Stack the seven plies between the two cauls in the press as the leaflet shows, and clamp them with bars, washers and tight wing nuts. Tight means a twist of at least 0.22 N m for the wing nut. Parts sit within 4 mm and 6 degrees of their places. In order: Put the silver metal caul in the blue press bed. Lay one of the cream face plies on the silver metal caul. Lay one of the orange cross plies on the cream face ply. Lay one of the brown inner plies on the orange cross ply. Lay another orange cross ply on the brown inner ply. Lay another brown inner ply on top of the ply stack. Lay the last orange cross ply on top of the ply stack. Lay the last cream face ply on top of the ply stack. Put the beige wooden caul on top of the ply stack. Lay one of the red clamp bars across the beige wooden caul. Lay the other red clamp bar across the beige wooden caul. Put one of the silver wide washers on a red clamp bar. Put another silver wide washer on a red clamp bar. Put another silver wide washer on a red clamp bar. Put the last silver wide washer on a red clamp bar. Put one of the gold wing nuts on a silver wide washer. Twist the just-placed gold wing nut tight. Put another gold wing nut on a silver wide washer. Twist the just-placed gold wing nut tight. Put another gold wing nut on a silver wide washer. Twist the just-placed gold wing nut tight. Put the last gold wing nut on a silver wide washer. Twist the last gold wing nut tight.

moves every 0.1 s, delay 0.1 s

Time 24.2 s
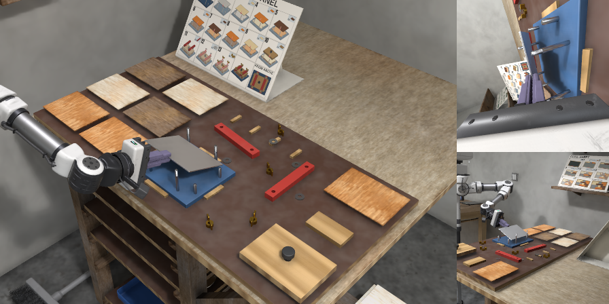C539 R466713509566532568477595478003e353661507

R501512500499500500511
R501508500
R500502500
hold
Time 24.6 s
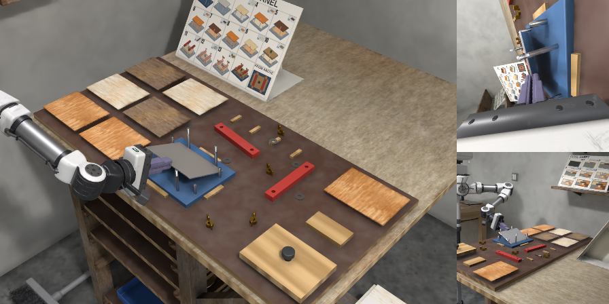C539 R466718509566533567477594476006e353664507

hold
hold
R500501500
R500504500498500502500
R500508499495500505500
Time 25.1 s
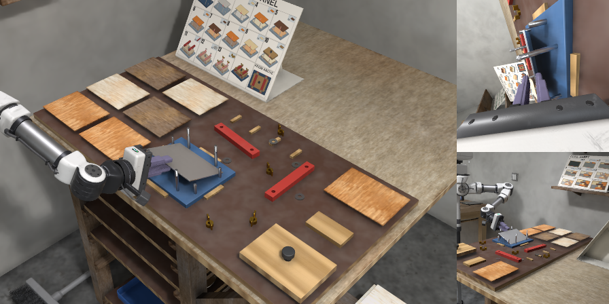C539 R466718509566534567476594476014e353664507

R499513499493501507500
R498516498492501508500
R496514497493500506500e504491500
R495510496496500504500
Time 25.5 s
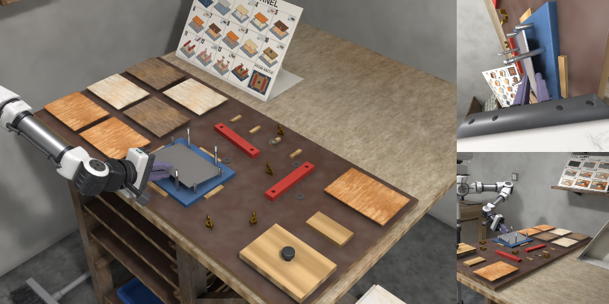C539 R465724508562547562467588466014e354660508

R494505494498500502500
R493500494
R495494495
R498491498
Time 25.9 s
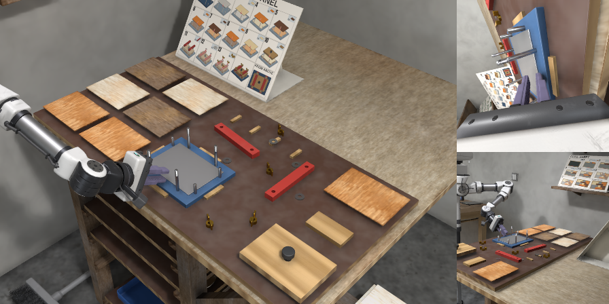C539 R463724506561549562465587465014e353659507

R500493499
hold
hold
hold
R500491501
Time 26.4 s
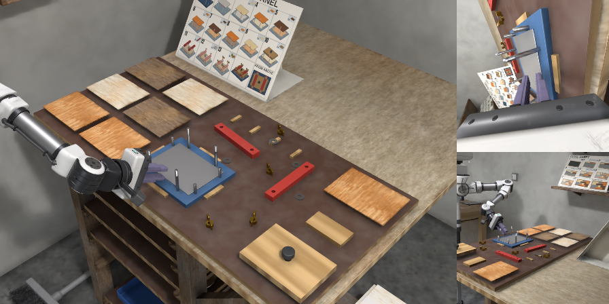C539 R463722506561549562465587465014e353658507

R501481502
R502467502e497470495
R501458504
R495461513
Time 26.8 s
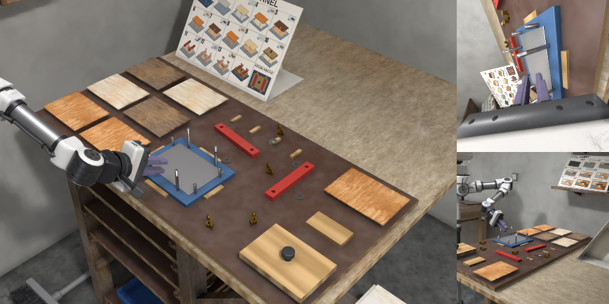C539 R463712506562549561465587465014e351647505

R487473524499500501500
R478486536
R472496544498500502500e456499479
R469501548
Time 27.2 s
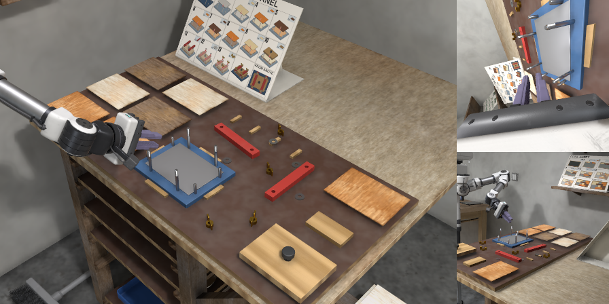C539 R458703515561551561464586464014e341639499

R468501550498500501500
R468500549498500502500
R468500549498500502500e479493483
R468501549e484497487
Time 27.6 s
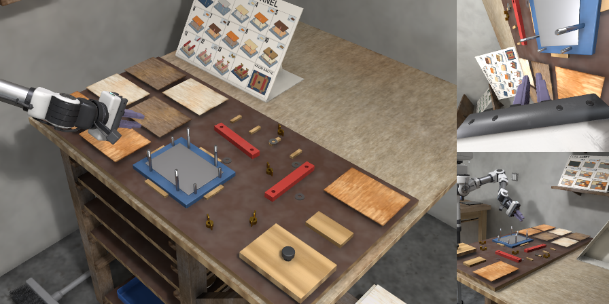C539 R445703536559554560462584461014e327637490

R468502549498500501500e489497490
R468501549498500502500e495493493
R468501549498500502500e500491496
R468501548498500502500e507486499
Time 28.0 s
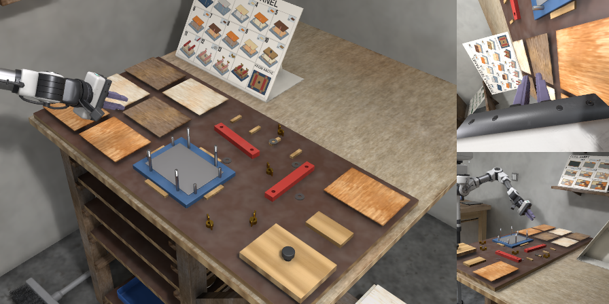C539 R431703556558557558460582459014e322635486

R469502546498500502500e517478502
R474500538e522475503
R481498529500499501500e512489503
R485499524e494516504
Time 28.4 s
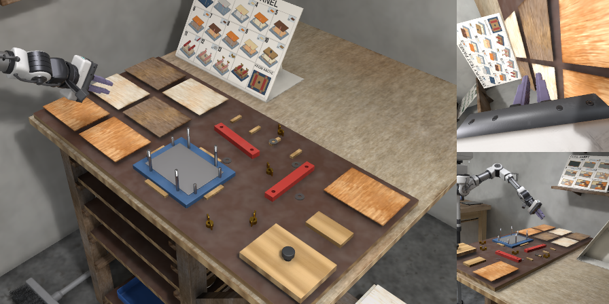C539 R418704577557560556458580458014e329627487

R485501522499500501500e483534505
R482504528499501502500
R477507536499500502500
R477517535499500501500
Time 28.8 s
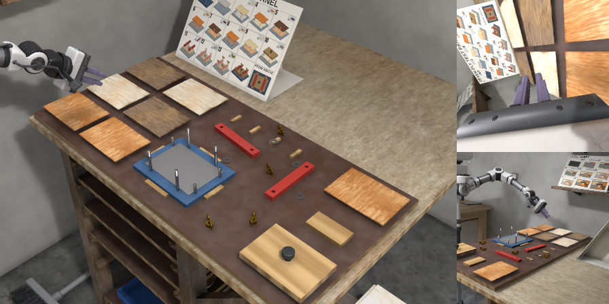C539 R411704588556562556456579456014e322645489

R484528524499500501500e501536509
R492530512e504522507
R497525505e503513504
R500516501
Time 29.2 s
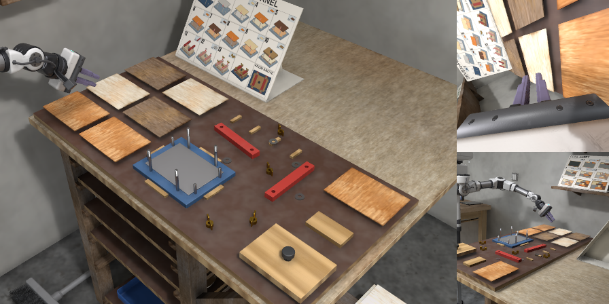C539 R405715597555563555456578455014e323657492

hold
R500502500
R500500500
hold
R500504500
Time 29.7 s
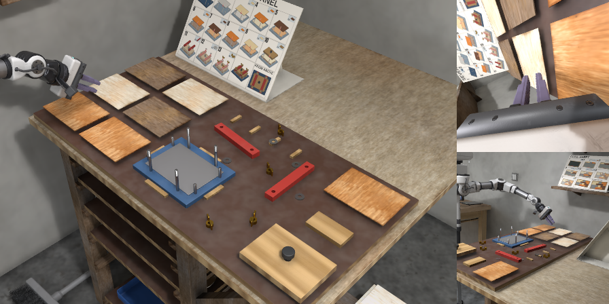C539 R405718597555563555456578455014e323658493

R500510501
R501517502
R501520502
R502519503
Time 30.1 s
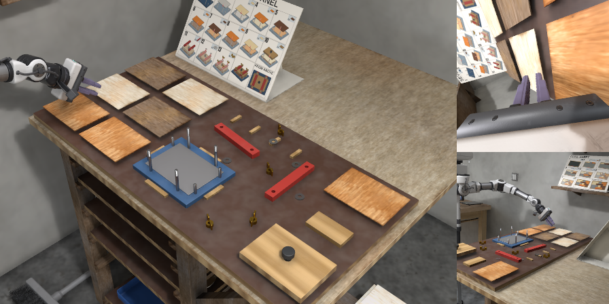C539 R405723597555563555456578455014e324662494

R503515504e505508506
R505511505
R506507505
R506505505
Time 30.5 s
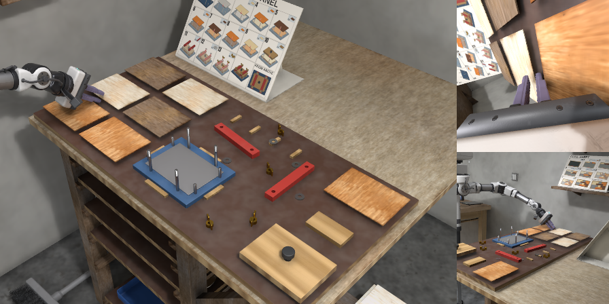C539 R407729599555563555456578455014e327665496

R505502505
R505499505501500499500
R505497505504500497500
R504494505506500494500
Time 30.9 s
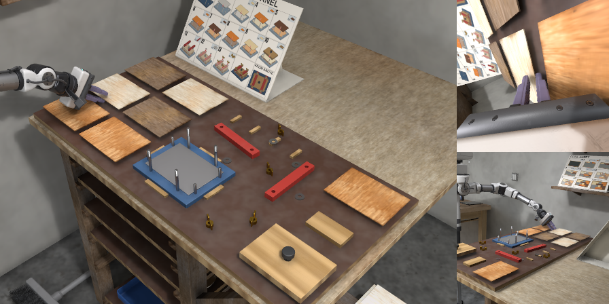C539 R409729601555562556457579456014e328667496

R503491503508500491500
R503489503509500490500
R503490503510500490500
R503491503510500491500e494528492
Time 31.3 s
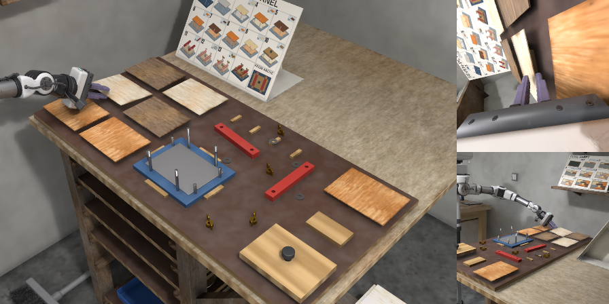C539 R410726603561550561465587464014e325674494

R503492502509500492500
R502493501506500494500
hold
hold
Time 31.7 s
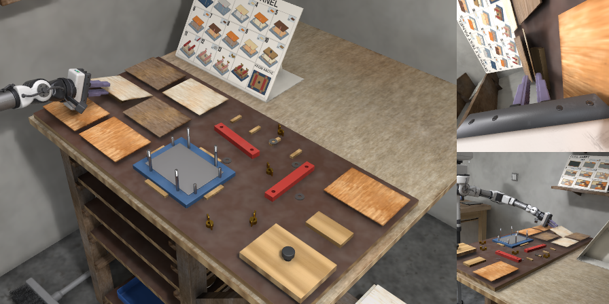C539 R411722604566535566475594475014e323685491

R500500500500500500486
hold
hold
hold
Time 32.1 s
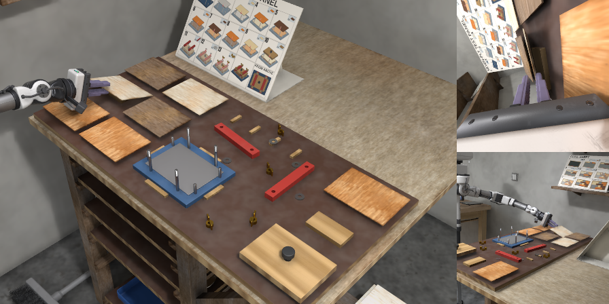C539 R411722603566534567476594476001e323686490

hold
R500496500
R500491500
R499483500
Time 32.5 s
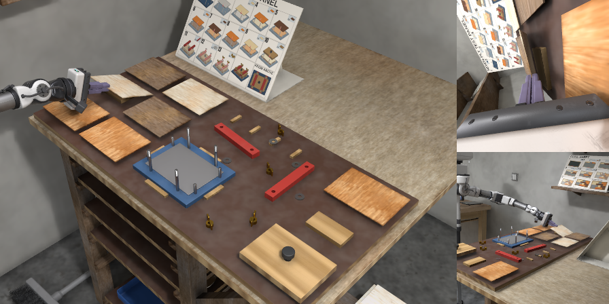C539 R411721604566534567476594476000e323684490

R499474500
R500473501
R500480500e498481502
R501489500
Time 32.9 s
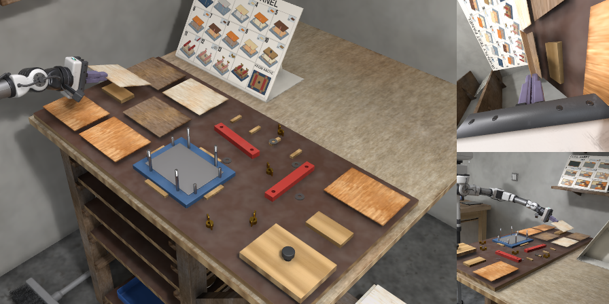C539 R411712604566534567476594476000e322678491

hold
hold
hold
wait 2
Re499505498
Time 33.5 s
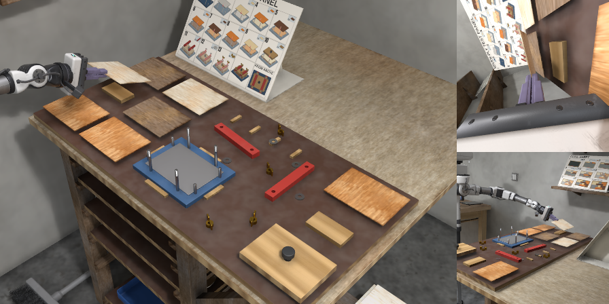C539 R411710604566534567476594476000e322675491

Re499512497
Re500521496
Re501524496
R501498498e501520496
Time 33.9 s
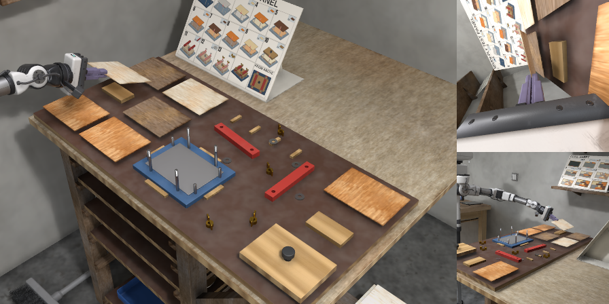C539 R411710604566535567476594476000e322682490

R504494492
R509489484
R515483474e489487494
R520479465e488496491
